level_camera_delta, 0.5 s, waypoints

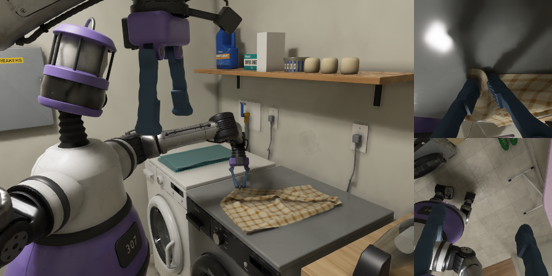R -54 74 391, 0 100 0, -26 0 -97, 100. L 129 563 1249, 0 88 -48, 100 0 0, 12. Camera 582, -1 26 96, 100 3 0

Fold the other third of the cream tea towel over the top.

R501500501500500500500 L500507499500500500488
